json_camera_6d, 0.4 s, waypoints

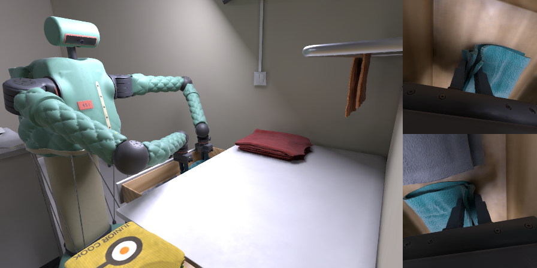R -98 225 1305, 8 96 25, -77 -10 63, 21. L 24 178 1444, 9 96 25, 77 10 -63, 18. Base. Camera 1285, -4 -96 -29
{"right": {"position": [-0.098, 0.225, 1.305], "rotation": [-0.637, 0.248, -0.730, -0.767, -0.101, 0.634], "gripper": 0.021}, "left": {"position": [0.024, 0.178, 1.444], "rotation": [0.636, -0.249, 0.731, 0.767, 0.095, -0.635], "gripper": 0.018}, "base": [0.000, 0.000, 0.000]}

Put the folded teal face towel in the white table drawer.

{"right": {"position": [-0.102, 0.210, 1.303], "rotation": [-0.636, 0.244, -0.732, -0.767, -0.093, 0.635], "gripper": 0.039}, "left": {"position": [0.021, 0.163, 1.442], "rotation": [0.634, -0.249, 0.732, 0.768, 0.093, -0.633], "gripper": 0.040}, "base": [0.000, 0.000, 0.000]}
